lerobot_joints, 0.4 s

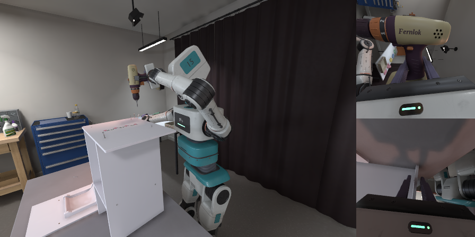R joints 72 51 -119 75 -20 58 56, 393 -181 55, -21 80 -56, -97 -25 0, 32. L joints 132 28 -85 105 5 13 52, 290 -177 765, -7 -100 7, 24 5 97, 47. Torso joints 398. Base. Camera 537 785 703, -41 -88 -22, -90 43 -3
{"right_j1.pos": 72.4, "right_j2.pos": 51.0, "right_j3.pos": -118.9, "right_j4.pos": 75.5, "right_j5.pos": -20.3, "right_j6.pos": 58.1, "right_j7.pos": 55.7, "right_grip.pos": 25, "left_j1.pos": 131.6, "left_j2.pos": 27.5, "left_j3.pos": -84.9, "left_j4.pos": 104.7, "left_j5.pos": 5.3, "left_j6.pos": 13.4, "left_j7.pos": 52.5, "left_grip.pos": 37, "t1.pos": 397.9, "forward.pos": 0.0, "left.pos": 0.0, "turn_left.pos": 0.0}

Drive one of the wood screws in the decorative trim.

{"right_j1.pos": 76.6, "right_j2.pos": 54.9, "right_j3.pos": -118.3, "right_j4.pos": 77.5, "right_j5.pos": -20.6, "right_j6.pos": 62.2, "right_j7.pos": 58.1, "right_grip.pos": 25, "left_j1.pos": 131.8, "left_j2.pos": 27.6, "left_j3.pos": -84.9, "left_j4.pos": 104.5, "left_j5.pos": 5.3, "left_j6.pos": 13.5, "left_j7.pos": 52.5, "left_grip.pos": 29, "t1.pos": 398.4, "forward.pos": -0.1, "left.pos": 0.0, "turn_left.pos": 0.0}
